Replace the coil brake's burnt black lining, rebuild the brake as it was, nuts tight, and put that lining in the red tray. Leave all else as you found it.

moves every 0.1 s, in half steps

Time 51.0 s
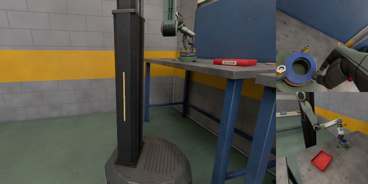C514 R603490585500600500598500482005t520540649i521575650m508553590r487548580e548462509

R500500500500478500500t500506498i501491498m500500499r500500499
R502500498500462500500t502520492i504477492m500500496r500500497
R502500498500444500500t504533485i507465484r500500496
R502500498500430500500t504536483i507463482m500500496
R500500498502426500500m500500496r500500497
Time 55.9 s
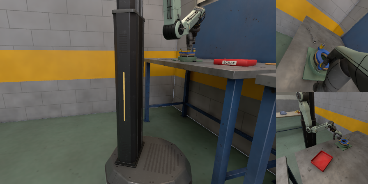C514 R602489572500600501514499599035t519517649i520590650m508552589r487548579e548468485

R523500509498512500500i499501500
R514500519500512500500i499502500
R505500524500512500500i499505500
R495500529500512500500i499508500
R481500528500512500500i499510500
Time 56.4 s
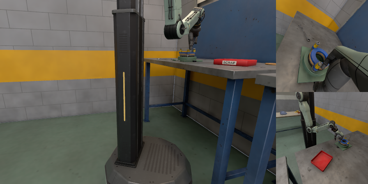C514 R605489576500600500525500597033t519517649i519586649m508552589r487548579e550467487

R470502523500512500500i499512501
R459502515500508500500i500507500
R462498498500510498500i501500500
R474498483500512500500
R487500475500510500500i501496500
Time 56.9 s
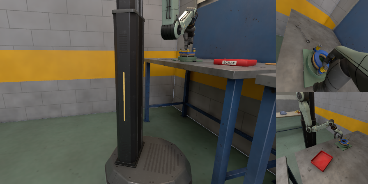C514 R597489577500600500537500593041t519517649i519602650m508552589r487548579e545468485

R499502474500510500500i501493500
R509500477500512500500i500491500
R520500482500514500500i498491500
R529500491500516500500i498495500
R529500505500516500500i497500500
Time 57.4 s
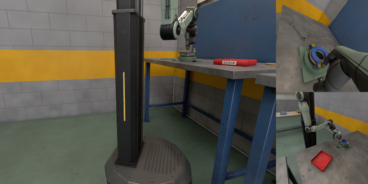C514 R599489573500600501545499589035t519517649i521590650m508552589r487548579e543469481

R520502520498514500500
R505502530498512500500i498504500
R493498531500512500500i499504500
R481498528500512500500i499506500
R472500521500510500500
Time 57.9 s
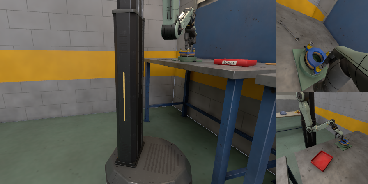C514 R600489580500600500558500582039t519517649i518599650m508552589r487548579e545468486

R467500510500510500500i501498500
R467500496500510500500i501495500
R474500485500510500500i502493500
R483500476500512500500i501491500
R497500472500512500500i500490500
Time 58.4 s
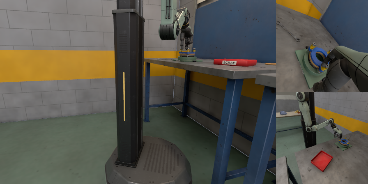C514 R593489578500600500566500575037t519517649i521595650m508552589r487548579e542469483

R511500475500512500500
R520500484500514500500
R524500497498514500500i499501500
R521500510498512500500i499503500
R516500520500512500500i499506500
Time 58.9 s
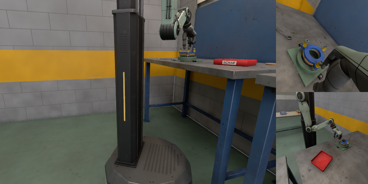C514 R599489576500600500575500566033t519517649i519587649m508552589r487548579e542469484

R507502529500512500500i500509501
R496500537500510500500i500511501
R484502532500510500500
R472500523500510500500
R469500508500512500500
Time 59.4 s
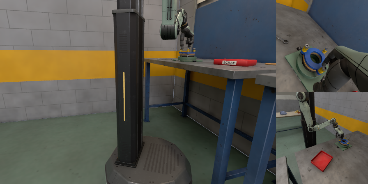C514 R596489583500600500582500557040t519517649i519600650m508552589r487548579e544468489

R471498495500512500500i501496500
R478500484500512500500
R485500478500512500500i500491499
R497500474498512500500i498491499
R511502473498514500500i498493499
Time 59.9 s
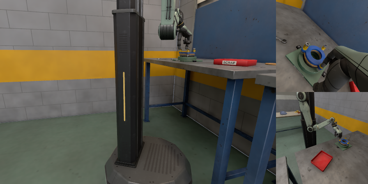C514 R592489579501600500588499548036t519517649i521591650m508552589r487548579e541468487

R522500481500514500500i497498500
R528500495500512500500i498501500
R528502503498510500500i499503500
R528502503498504500500i500504500
R520500500i500504501
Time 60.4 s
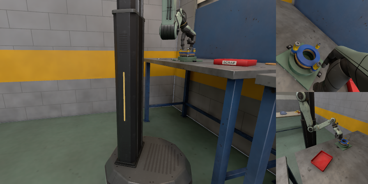C514 R599489578500600500591500541036t519517649i519593649m508552589r487548579e543468489

hold
hold
hold
R500500500
hold
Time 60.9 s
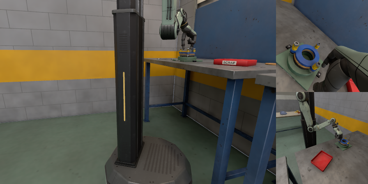C514 R600489578500600500591500541037t519517649i519595650m508552589r487548579e543468489

R500500500
R500500504
R497498508
R489498511
R487500514
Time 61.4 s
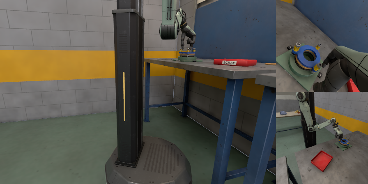C514 R598489579501600500591500541037t519517649i519595650m508552589r487548579e543468490

R492500517
R495498523i501499500
R487500526
R478500521i502495499
R473500507i502493499
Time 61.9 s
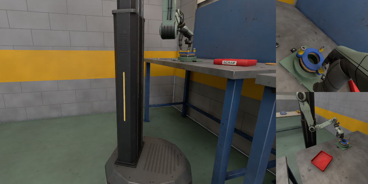C514 R595489585501600500591500541040t519517649i519600650m508552589r487548579e544467494

R471500493i502491499
R478500480i501491500
R489500473i500493500
R501500472
R511500477i499501500
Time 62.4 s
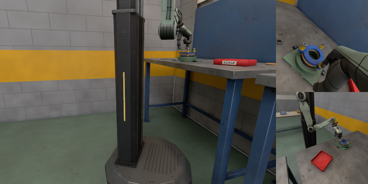C514 R592488579501600500591499541035t519517649i521590650m508552589r487548579e542468489

R519500486500500502500i499504500
R523500493
R527500505i498508501
R524500517i499509501
R513500529i499510501
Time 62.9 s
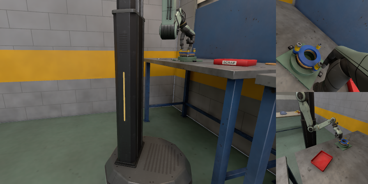C514 R598488579500600500591500541037t519517649i518594650m508552589r487548579e543468490

R502502532i500509500
R487500528
R478498517i502499500
R474498505i501496500
R476498499i501494500
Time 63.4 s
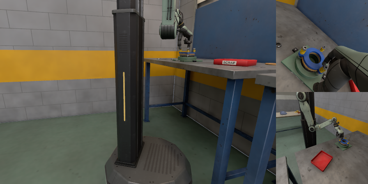C514 R594488584500600500591500541041t519517649i519603650m508552589r487548579e543467494

R480500504i500491500
R499500506i500491500
R536500498
R559500489i500499500
R541500489i499502500
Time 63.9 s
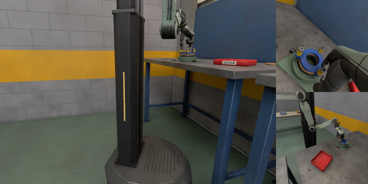C514 R600489584500600500591500541036t519517649i520593650m508552589r487548579e545467495

R515500492
hold
hold
hold
hold
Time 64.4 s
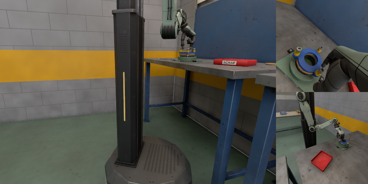C514 R600488584500600500591500541037t519517649i520595650m508552589r487548579e545467495

hold
R500500500
hold
hold
hold
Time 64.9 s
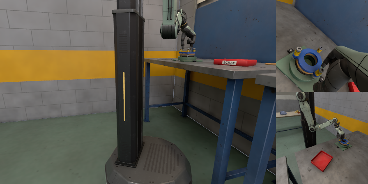C514 R600488584500600500591500541037t519517649i520595650m508552589r487548579e545467495

R498500480
R494500462
R489500475
R486500500
R490500517
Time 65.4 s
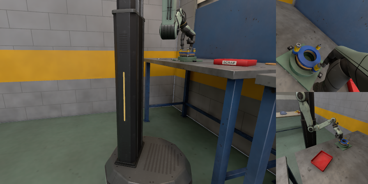C514 R598488580500600500591500541038t519517649i519596650m508552589r487548579e544468491

R495500527
R489500527i501498500
R478500521i501496500
R473498509i502494500
R472500499
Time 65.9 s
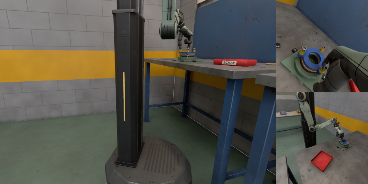C514 R594488585500600500591500541039t519517649i520599650m508552589r487548579e544467494

R478500500500500500500i501491500
R493500505
R528500501i499497500
R557500491i499502500
R547500491i499504500
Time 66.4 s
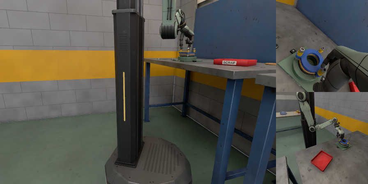C514 R599488585500600500591500541036t519517649i520592650m508552589r487548579e545467495

Ri498505500
hold
Ri500501500
hold
hold
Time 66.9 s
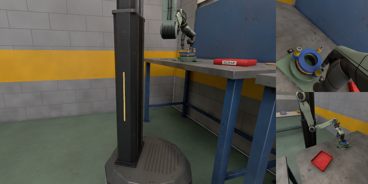C514 R600488584500600500591500541037t519517649i520595650m508552589r487548579e545467495

R502488500
R500476498
R500472498
R500476500
R500486502
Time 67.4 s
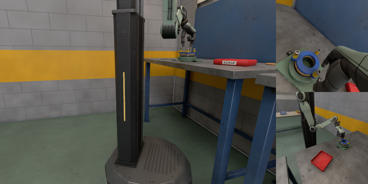C514 R600483584500600500591500541037t519517649i520595650m508552589r487548579e546466497

hold
hold
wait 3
Rt500497500i500504501
Rt500488501i499514501
Rt500477500i500523499
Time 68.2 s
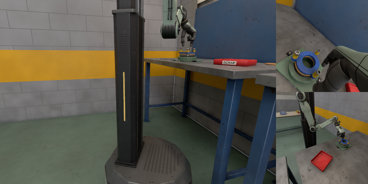C514 R600483584500600500591500541044t519513649i519601651m508552589r487548579e546466497

Rt500475498i500521498
Rt500482497i501516497
Rt500491498
hold
Ri500501500
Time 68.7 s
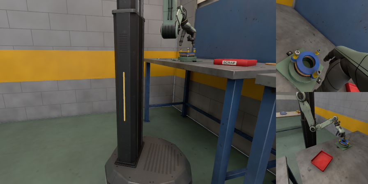C514 R600483584500600500591500541082t519487647i520625648m508552589r487548579e546466497

hold
R500498500t500506501i499492502
R500492500500506500500t500510502i499488502
R500488500500510500500t500512501i500487501
R502490500500514500500t500512500i500489500
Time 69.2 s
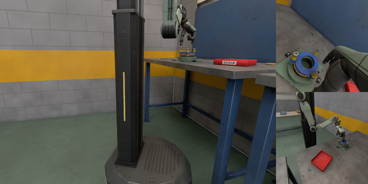C514 R600481584500600500593500536064t519498649i519612650m508552589r487548579e546466498

R506492499500520500500t500511500i500490500
R508500501500520500500t500510500i500490497
R510508503500516500500t500509497i500489491
R510512501500514500500t501510491i502490486
R508514499500514500500t502510484i503491484
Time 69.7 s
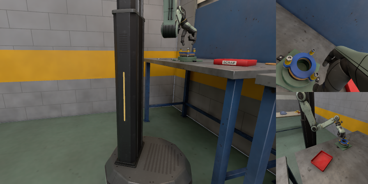C514 R603482584500600500598500520038t520516643i521593638m508552589r487548579e547464502

R506514499500514500500t502509483i502492489
R506514501500514500500t501508489i501491495
R504516502500512500500t500508495i501490499
R502516500500512500500t500510499i500495500
R500516500500512500500i501496500
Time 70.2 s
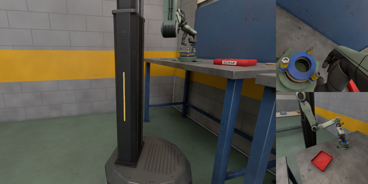C514 R604486584500600500600500508019t522528629i523581630m508552589r487548579e547464503

R500516500500512500500i500498500
R500516500500508500500t501500500
R500516500t500501500
R500518500t500499499i500498499
R498518498t500505498i501493498m500500498r500500498
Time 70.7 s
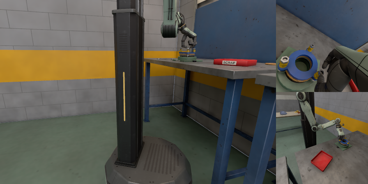C514 R604491584500600500600500502013t522533629i523579630m508552589r487548579e547464503

R498510498t500500499i500499500m500500501r500500501
R500502500t500501501i500502501r500500501
R500500500500502500500t500499501
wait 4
R500498500
hold
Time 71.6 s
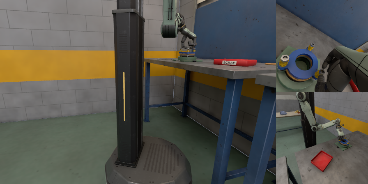C514 R604492584500600500600500502012t522534629i524578630m508552590r487548580e547464503

hold
hold
R500500500500498500500t500503500i500497500
R500500500500496500500t500505500i500495500
R500500498500494500500
R500500500500490498500i501495500
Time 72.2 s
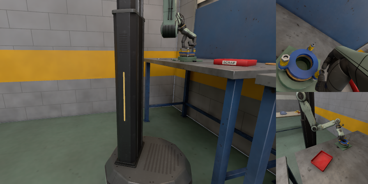C514 R604492584500600500600500504006t522538629i524574631m508552590r487548580e547464502

R500500500500482498500i501495500
R500500500500470500500t500497500i501495500
R502500500500450502500t500499499i500498499m500500499r500500499
R502500500500434500500t500503498i500496497m500500496r500500497
R500500500500428500500t501506497i501494496r500500496
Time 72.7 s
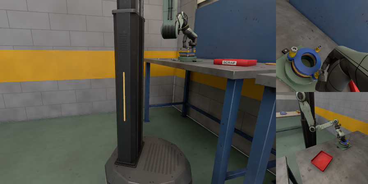C514 R605492584500600500591500542005t522538628i524571631m508552589r487548579e546466495

R500500502500430500500m500500496r500500496
R500498502502432500500t501506498i502492497m500500496r500500497
R498498502502432500500i501492497m500500496r500500497
R498500502502432500500m500500496r500500497
R498500502500432502500m500500496r500501497
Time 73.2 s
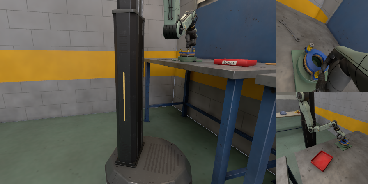C514 R605492585501600500545500589003t522540628i524571631m508552582r487548573e549467491

R498500502500434502500m500500496r500501497
R498500500500430500500m500500496r500501497
R498502500500426500500
R498502502500424502500m500501498r500501498
R498502500500422502500
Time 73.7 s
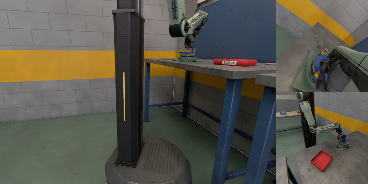C514 R604492586500600500477500597003t522539628i524571631m508553577r487550569e561463498

R498502500500420500500
R498500502500418500500m500501499r500501499
R498500500500438502500
R498500500500472502500
hold
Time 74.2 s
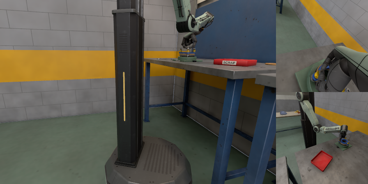C514 R604492586500600500426499568004t522539628i524570631m508554575r487551567e572455509

hold
R500498500
R500494500
R500490500
R500488498
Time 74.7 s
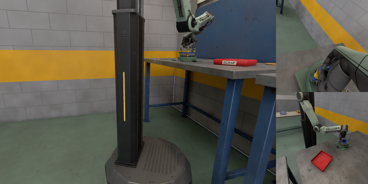C514 R604491586499600500426499568004t523539628i524570631m508554575r487551567e573455509

R500486498500502498500
R500484500
R500482500500508500500t500508497i501492496
R502482500500514500500
R504482496500520500500
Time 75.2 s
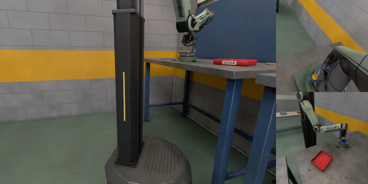C514 R604486586500600500431500572004t522539628i524569631m508554575r487551567e572456509

R507482491500526500500
R512488485500530500500
R518498480500534500500
R523510473500536500500
R527520469500538500500
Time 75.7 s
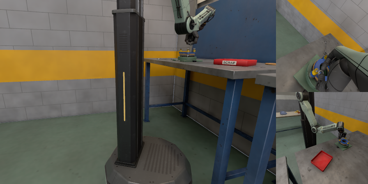C514 R608485581500600500455500589004t522539629i524569631m508554575r487551567e568460502

R528524467500538500500
R528526467500536500500
R528528467500536500500
R528528467500536498500
R528526467500536498500
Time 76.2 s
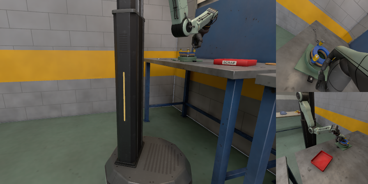C514 R616492572500600500490500600004t522539629i524569631m508554575r487551567e562464492

R528526465500536498500
R528526465500536500500
R528526467500536500500
R531526468500536498500
R528526467500538498500
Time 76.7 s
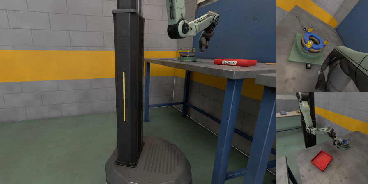C514 R625500563500600500525500597004t522539629i524569631m508554575r487551567e555467485

R528526467500538498500
R528528467498536498500
R527528469498536500500
R523530471500536500500
R520532478500534498500
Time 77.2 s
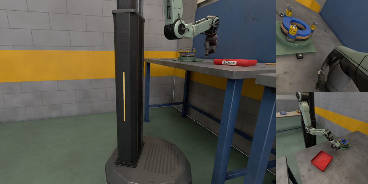C514 R633507554499600500558500581004t522539629i524569631m508554575r487551567e549468480

R512534483500532498500
R507532491500528498500
R504528496500522498500
R502522498498516500500
R500518500500510500500
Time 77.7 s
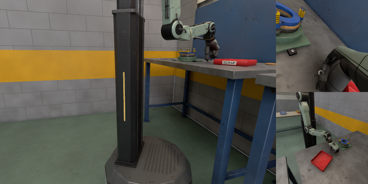C514 R635516551500600500576500565004t522539629i524569631m508554575r487551567e546469478

R500516500
R500516498
R500510500i501493497
R498508500498500500500
hold
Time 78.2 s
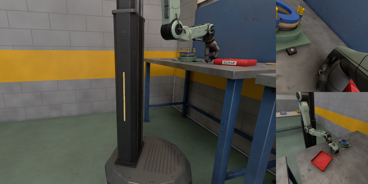C514 R635518551500600500577499563004t522539628i524569630m508554575r487551567e545469478

hold
Rt501505499i501497499
R500510500t500501500i500499500
Rt500499500i500501500
hold
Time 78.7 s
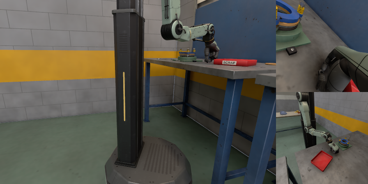C514 R635518551500600500577500563004t522538628i524570630m508554575r487551567e545469478

Rt500498500i500501500
Rt500498500i500501500
Rt500494501i499506500m500500501r500500501
Rt501494501i499509500m500499506r500498506
Rt501497500i499510500m500499507r500499506
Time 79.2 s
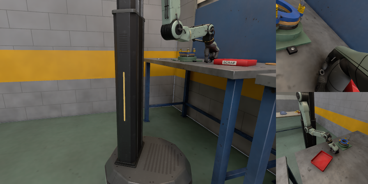C514 R635519551500600500577500563013t522533629i524575630m508554577r487551569e545469478

Ri499507501m500500507r500499507
Rt500501500i499503501m500499509r500499508
R500502500t500503499i500498500r500499505
R500504500t501511496i502490496m500500501r500499500
Rt502518493i503482493m500500496r500500496
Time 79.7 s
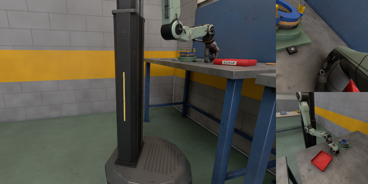C514 R635519551500600500577500563010t523536627i524577629m508552588r487549578e545469478

Rt502518492i503483492
Rt501512496i502489496m500500496r500500497
Rt500508498i501493498m500500496r500500497
Rt500503499i501496499m500500496r500500497
R500504500t500498500i500500501m500500496r500501497
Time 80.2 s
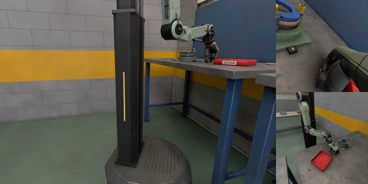C514 R635519551500600500577500563002t523541627i524573629m508552581r487549573e545469478

Rt499495501i499503501m500500496r500501497
R500506498t499495502m500501498r500501498
Rt500499501i500501501m500500503r500500501
Rt500498501i499504502m500500506r500499504
R500506500m500500507r500499505
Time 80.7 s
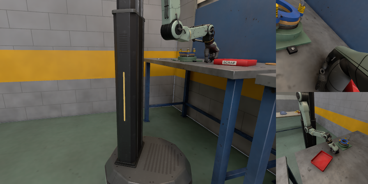C514 R635519551500600500577500563007t522538628i524574629m508552581r487549572e545469478

Rm500500505r500499505
Rt500498501m500500504
R500500498r500500502
R500488498t500498501m499500502r500500502
R500474500500502500500i500503501m499500502r500500503
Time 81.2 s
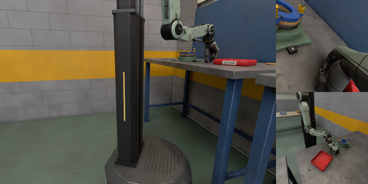C514 R635518551500600500577500563010t522535628i523577630m508552587r487548577e545469478

R500464502500504500500t500499500m500500502
R495458507500508500500t500499500i500501500
R490448515500514500500m500500501
R482442532500518500500
R468446552500520500500
